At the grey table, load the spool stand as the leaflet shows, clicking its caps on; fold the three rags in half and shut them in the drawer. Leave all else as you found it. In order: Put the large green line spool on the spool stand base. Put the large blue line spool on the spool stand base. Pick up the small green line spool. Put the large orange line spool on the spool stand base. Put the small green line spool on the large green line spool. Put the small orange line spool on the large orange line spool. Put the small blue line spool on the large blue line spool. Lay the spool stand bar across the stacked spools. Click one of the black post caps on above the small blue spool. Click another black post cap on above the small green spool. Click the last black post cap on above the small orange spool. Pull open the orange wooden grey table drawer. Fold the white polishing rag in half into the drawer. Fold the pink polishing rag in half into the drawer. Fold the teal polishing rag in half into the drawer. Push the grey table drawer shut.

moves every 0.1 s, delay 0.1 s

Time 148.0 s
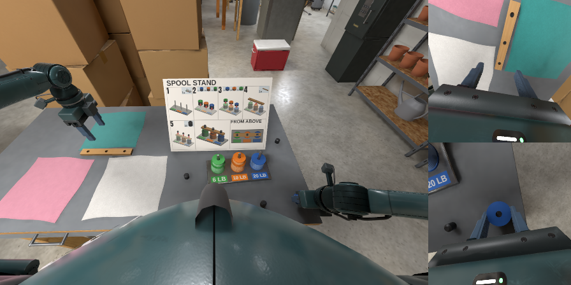C550 R578640303500594534600500501045e633548256 L392611354500600500499500600067e382541281 E500550

R494473507
R492475508
R489477512
R485477516
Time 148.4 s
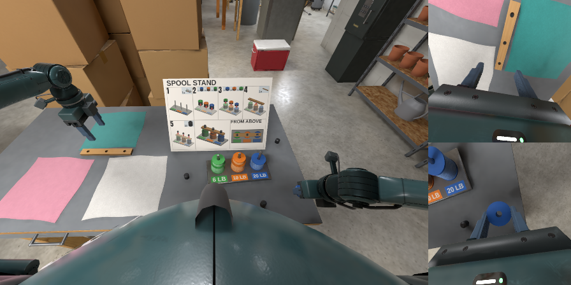C550 R574628306500594534600500501045e634544255 L392611354500600500499500600067e382541281 E500550

R480478520e493498525
R477479524e490496532
R475482527
R474484528
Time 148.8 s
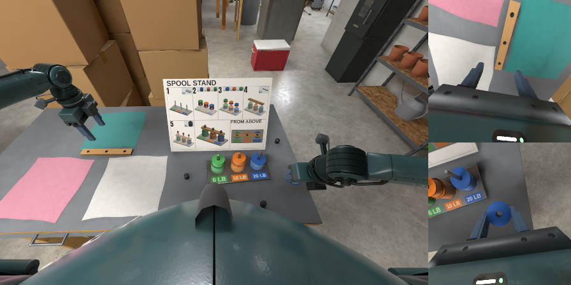C550 R567621314500594534600500501045e632544264 L392612354500600500499500600067e382541281 E500550

R473488528
R475491528
R477496526
R479499525501500501500
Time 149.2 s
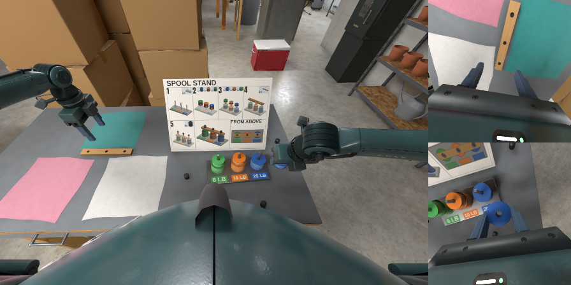C550 R555616327500594534600500501045e622544281 L392612354500600500499500600067e383541281 E500550

R481502523
R482503522e482501521
R484504520e481500520
R486504518
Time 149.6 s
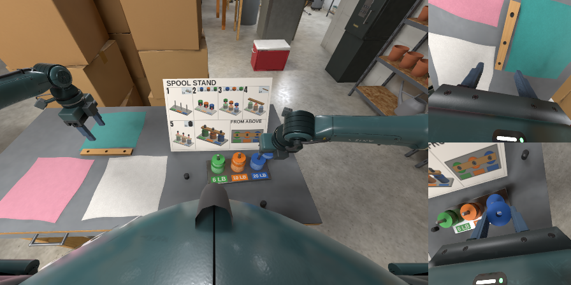C550 R547617336500594534600500501045e614545290 L392611354500600500499500600067e382541281 E500550

R492503511
R497501504
hold
hold
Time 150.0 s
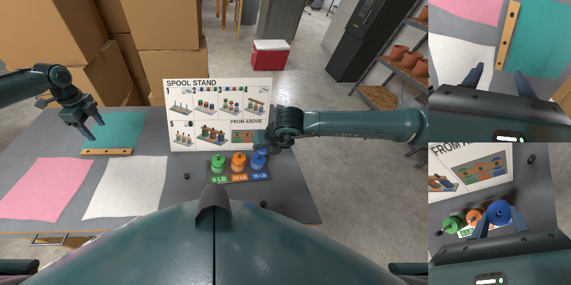C550 R545618339499594535600500501045e612545292 L392611354500600500499500600067e382541281 E500550

R500501500
R501502500
R501504499
R501505499
R500505500
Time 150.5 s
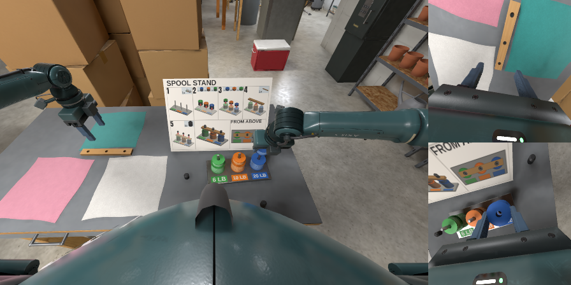C550 R545619339499594535600500501045e612546292 L392612354500600500499500600067e382541281 E500550

R500506500
R500506500
R500507500
R500510500
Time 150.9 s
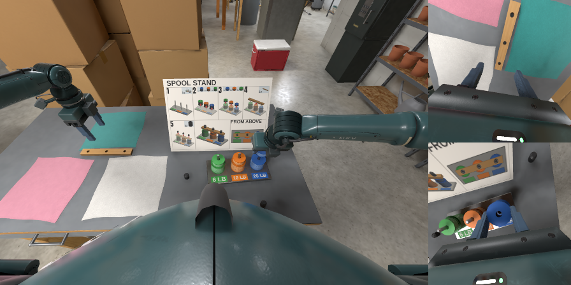C550 R545621339499594535600500501045e612547292 L392612354500600500499500600067e382541281 E500550

R500514500
R500517500
R500517500
R500515500
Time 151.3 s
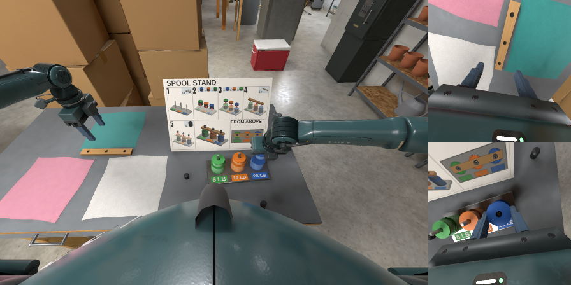C550 R545627339500594534600500501045e611551292 L392612354500600500499500600067e382541281 E500550

R500513499
R500509500
R500505500
hold
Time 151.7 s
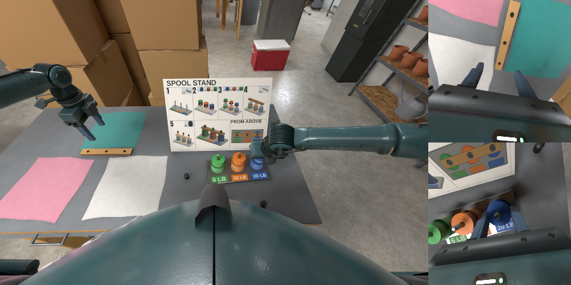C550 R545632339500594535600500501045e610553292 L392612354500600500499500600067e382541281 E500550

hold
R500501500499500500522
hold
hold
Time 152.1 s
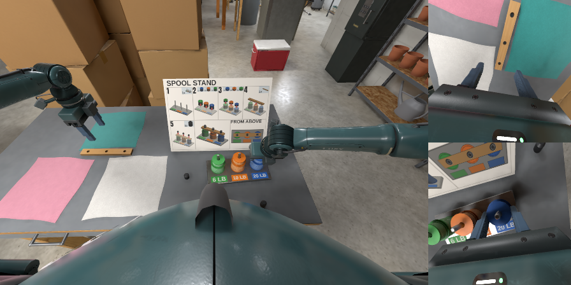C550 R545632339500594534600500501055e610553293 L392612354500600500499500600067e383541281 E500550

hold
hold
hold
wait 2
R500489499 L499502501500500500497
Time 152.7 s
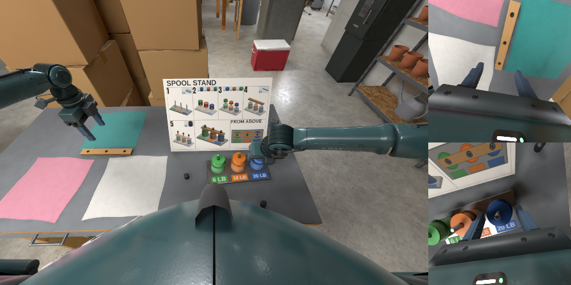C550 R545632339500594534600500501067e610553293 L392612354500600500499500600067e382541281 E500550

R500478498e505487499 L497504501
R500471497e505484499 L496506500
R500472497e506485498 L496506500
R501475498e506488497 L497506501
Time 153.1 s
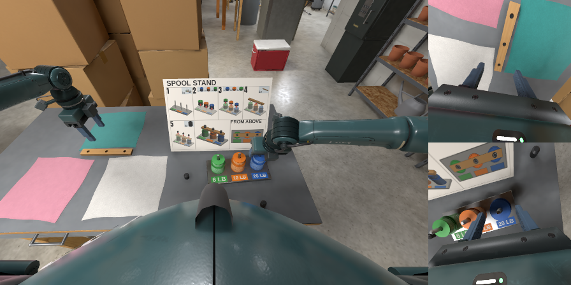C550 R545624338500594534600500501067e611549292 L391613354500600500499500600064e383542281 E500550

R501479499e502490499 L497506501
R501487499499503500500 L496507501
R502492500499507501497 L496508500500500500497
R504496500498510501500 L497508501
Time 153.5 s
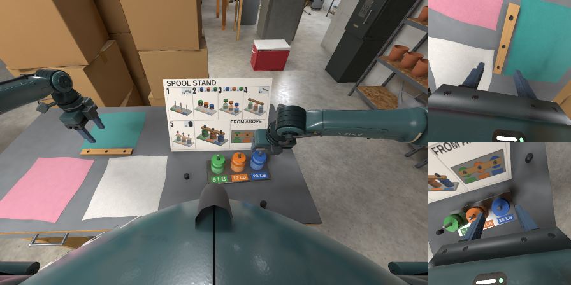C550 R546616337500594533600500498067e613545292 L390616355500600500499500600064e383543282 E500550

R507497501497512501500 L497507501
R511497501496513501500 L496508501
R513497502496513502500 L496508500500500500497
R516497503496513502500 L496509500
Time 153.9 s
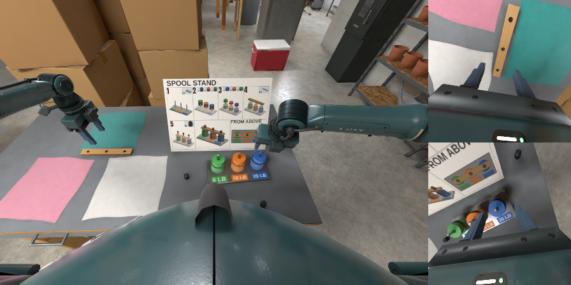C550 R549615337504596529598502481064e613544291 L388620355500600500499500600058e384544282 E500550

R518498504496513502497 L496508501
R520498504497514502500 L496509501
R521499505497514501500 L497509501500500500497
R522499505496514501500 L497510501
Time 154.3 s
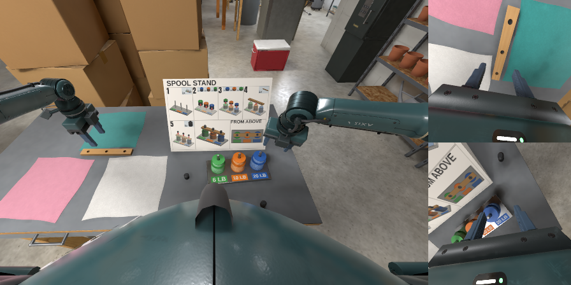C550 R556614339506597523592503462061e616544289 L387623355500600500499500600055e385546283 E500550

R522498506496515502497 L498509501
R522498507496515502500 L497509501
R521499507496514502500 L498509501500500500497
R520500507496514502500e502497498 L498510501
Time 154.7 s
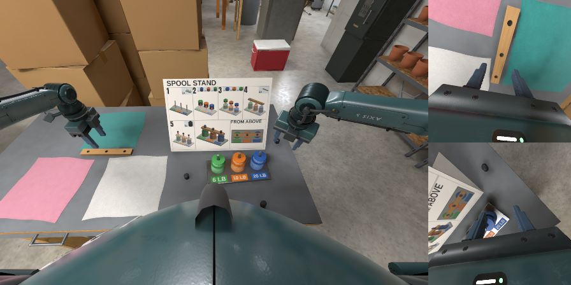C550 R566613342508599515581502441058e618544286 L385627355500600500499500600052e386549284 E500550

R518500508496515502500e501497499 L498510501
R515499508496515502500e498497503 L498510501
R511500508496515501496e496500505 L498510501
R509501509498514501500 L499510501
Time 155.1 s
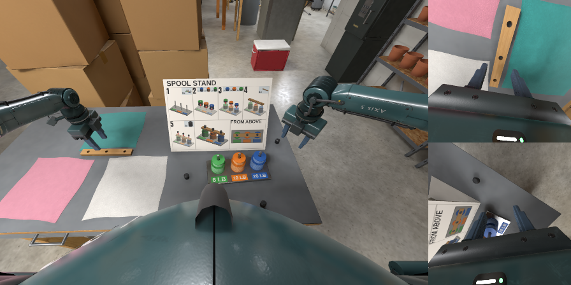C550 R573612345508599507566500425054e618542287 L385631356500600499499501600052e387551285 E500550

R507501510499514502500 L499509501501500500496
R506502511499514502500 L499510500
R506503513499514502500 L499510500500500500496
R506504514500514502500 L499510501
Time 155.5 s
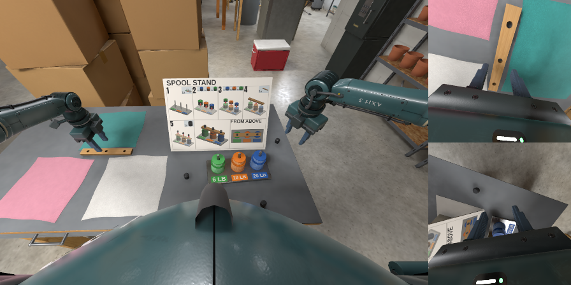C550 R576613350506600504550500413054e616543289 L384635356500600500499500600047e389553286 E500550

R505505514500514502497 L500509501
R504506515500513502500 L499508500
R504506516499512502495 L500509500
R504506516499512502500 L500509501
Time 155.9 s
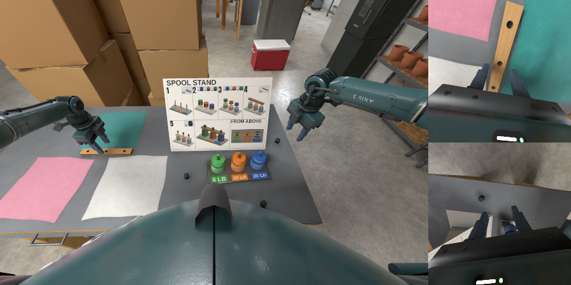C550 R577616356504600502532501405049e613545292 L384639356500600500499500600047e390555287 E500550

R503506516500512501500 L500508500
R503507516500512501500 L500507500
R502507516500511501500 L500507500
R502507515500510502500 L500507501
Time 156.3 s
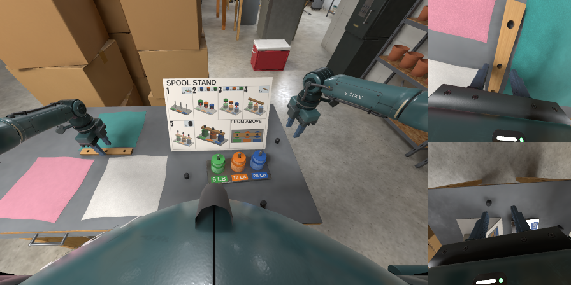C550 R579618362503600501518500402049e609547295 L384642356500600500499500600047e391556288 E500550

R501506515500510502497 L500507500
R501506514500509501500 L500506500
R500506513500508501500 L500506500
R500504508500505500500
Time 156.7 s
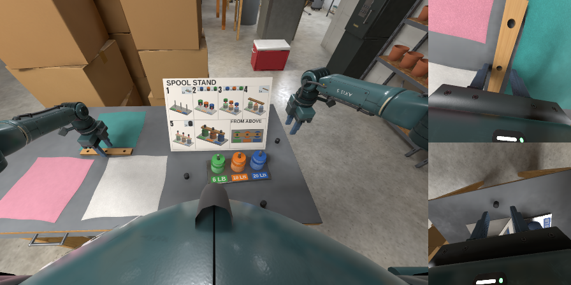C550 R579621369500600500503500400046e602549299 L384645356500600500499500600047e393558289 E500550

R500501503500502500500
hold
hold
L500501499
L500503499
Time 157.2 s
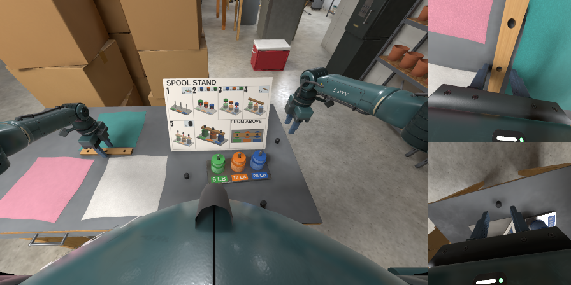C550 R579621369500600500501500400046e602549300 L384645356500600500499500600047e393559289 E500550

L500503499
L500502500
hold
L500501500500500500493
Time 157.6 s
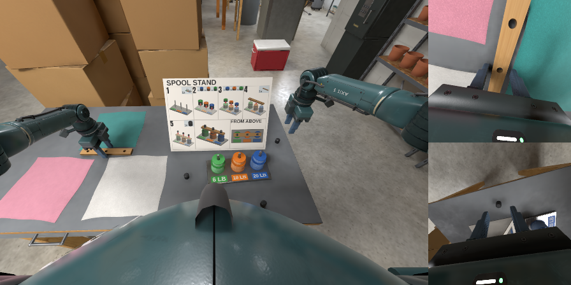C550 R579621369500600500501500400046e602549300 L384646356500600500499500600047e393559289 E500550

hold
L500500500500500500493
L500500500500500500493
L500500499500500500493
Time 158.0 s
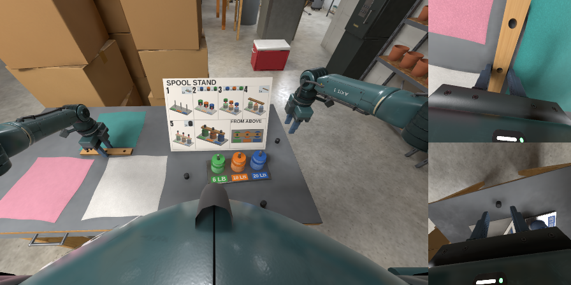C550 R579621369500600500501500400046e602549300 L384646356500600500499500600033e393559289 E500550

L500500499500500500493
L500500500500500500493
hold
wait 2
R500501500 L500489498e493489497
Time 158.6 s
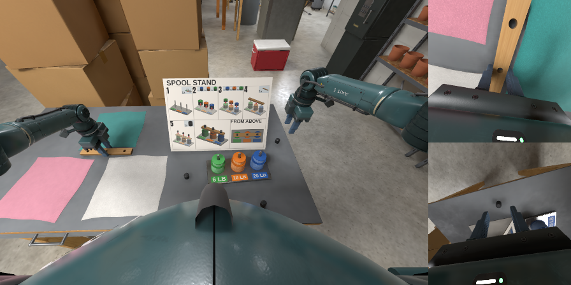C550 R579621369500600500501500400046e602549300 L384646356500600500499500600029e393559289 E500550

R499502500 L501478497
R499503500 L501472496
R499503500 L503473495
R499503501 L504476495500499501500
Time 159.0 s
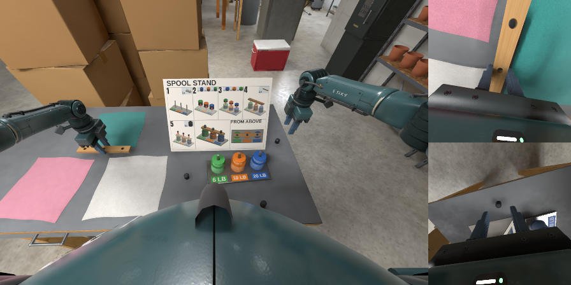C550 R578622369500600500501500400046e601550300 L384640355500600500499500600029e389554286 E500550

R499503501 L506478494
R499503500 L510480493500499500500
R499503500 L515480491499498500500
R499503500 L521480490
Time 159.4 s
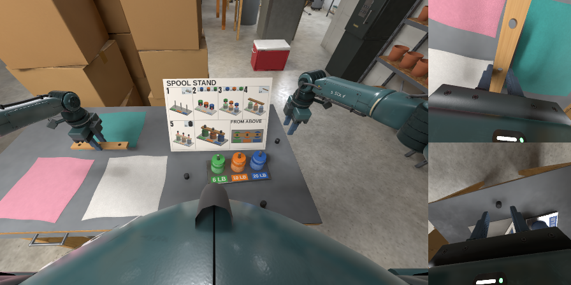C550 R578624370500600500501500400046e601551300 L388629352500600500498500600029e383548281 E500550

R499504501 L525480489500498500500
R499504501 L530480488
R498504500 L534481487500498500500e495489495
R499504500 L538482487499498500500e498491498
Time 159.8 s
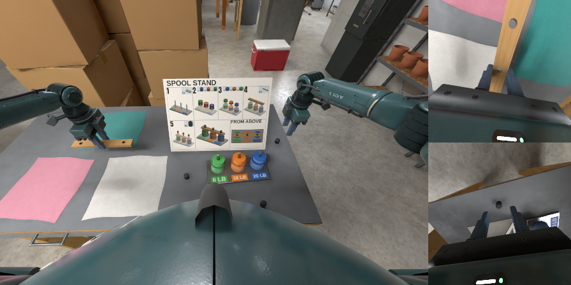C550 R578625370500600500501500400046e600551300 L397622348499600500495500600029e381545278 E500550

R499504500 L540484487499498500500e500492501
R499503500 L542486489500498500500
R499504500 L543489490500498500500
R499504501 L543492492500498500500
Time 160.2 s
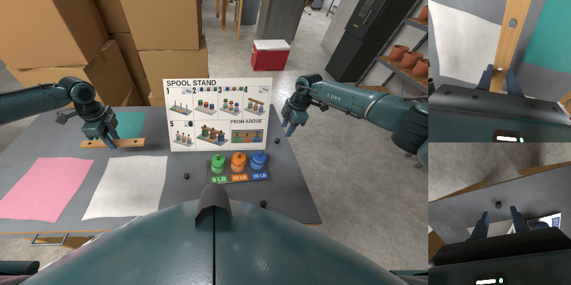C550 R577627370500600500501500400046e599552301 L414615343499600500492500600029e380542278 E500550

R499504501 L540495494500498500500
R498504501 L539497496
R498504500 L540499496
R498505500 L541500497e517500519
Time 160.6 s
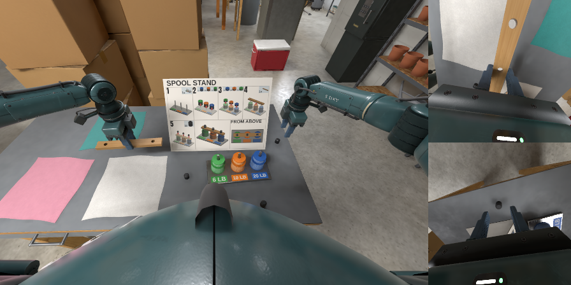C550 R576628370500600500501500400046e598553301 L433613340499600500490500599029e386542285 E500550

R499505500 L541499498e519500520
R499504501 L541499498e520500520
R499504501500501500497 L541500498e522502520
R499503501 L542499498e524501520
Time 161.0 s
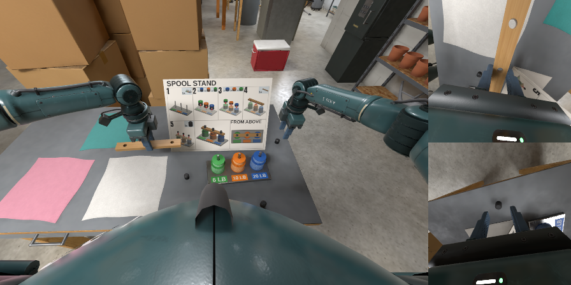C550 R576630370500600500501500400046e597554301 L450612339499600500490500599029e394542294 E500550

R499504500500500500500 L543499499
R499505500 L542500499
R498504500 L542499499
R498504500 L541499498
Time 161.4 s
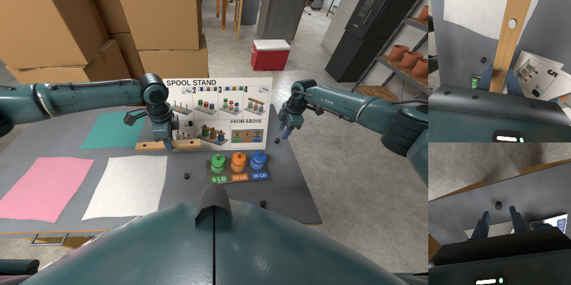C550 R576632370500600500501500400043e596555302 L466612339499600500490500599029e403543300 E500550

R498504501 L542499499
R499504501 L540500499e532501514
R499504500 L540500499e534501513
R499504500 L538500499e533500511
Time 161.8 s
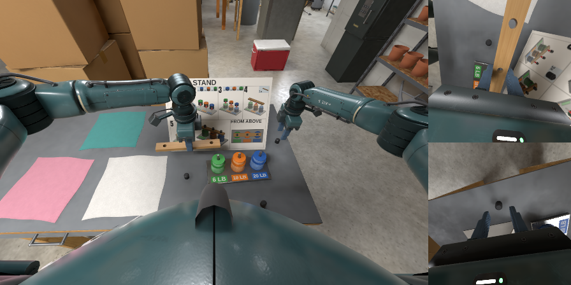C550 R575633371500600500501500400043e595556302 L483612338499600500490500599029e416545307 E500550

R499504500 L537500499
R499503501 L536499500
R499503500 L535500499
R499503500 L533501499
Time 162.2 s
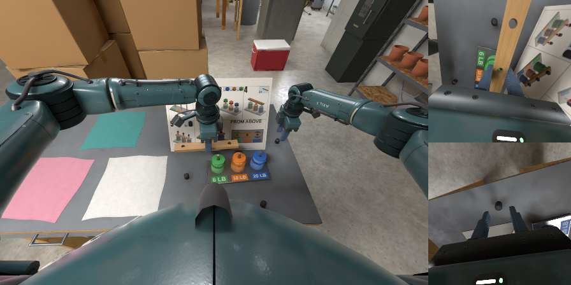C550 R574635371500600500501500400043e594557302 L500612338499600500490500599029e433546311 E500550

R499504500 L532503499
R499504501 L531505499
R498503501 L530506499
R499502500 L528506500
